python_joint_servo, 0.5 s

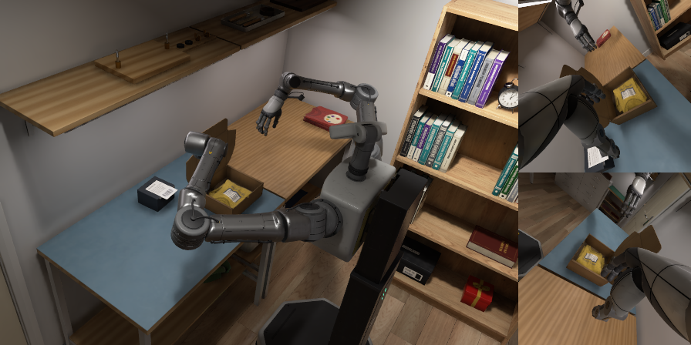R joints 75 83 -58 105 126 -70 -48, 589 -313 1035, 5 -1 -100, 9 100 -1, 62, tips 12 12 134, 25 90 136, 7 90 136, -12 91 132. L joints 75 72 -51 123 103 -62 -14, 571 158 1062, 15 1 -99, -17 99 -1, 98, tips 9 6 134, 24 -108 136, 6 -109 135, -11 -110 132. Torso joints 648. Base. Camera -305 1283 2161, 40 -69 -60, -82 -56 10
right.servo_j([1.302, 1.442, -1.019, 1.835, 2.200, -1.218, -0.834])
right.gripper.move(0.062)
right.move_thumb(0.012, 0.012, 0.134)
right.move_index(0.025, 0.090, 0.136)
right.move_middle(0.007, 0.090, 0.136)
right.move_ring(-0.012, 0.091, 0.132)
left.servo_j([1.303, 1.255, -0.891, 2.149, 1.806, -1.085, -0.244])
left.gripper.move(0.098)
left.move_thumb(0.009, 0.006, 0.134)
left.move_index(0.024, -0.108, 0.136)
left.move_middle(0.006, -0.109, 0.135)
left.move_ring(-0.011, -0.110, 0.132)
torso.move(0.648)
base.move(0.000, 0.000, 0.000)

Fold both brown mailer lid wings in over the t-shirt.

right.servo_j([1.373, 1.323, -0.966, 1.751, 2.219, -1.391, -1.024])
right.gripper.move(0.069)
right.move_thumb(0.012, 0.007, 0.134)
right.move_index(0.025, 0.093, 0.136)
right.move_middle(0.007, 0.093, 0.136)
right.move_ring(-0.012, 0.095, 0.132)
left.servo_j([1.344, 1.154, -0.843, 1.936, 2.008, -1.286, -0.668])
left.gripper.move(0.086)
left.move_thumb(0.011, -0.001, 0.134)
left.move_index(0.025, -0.101, 0.136)
left.move_middle(0.006, -0.101, 0.135)
left.move_ring(-0.011, -0.103, 0.131)
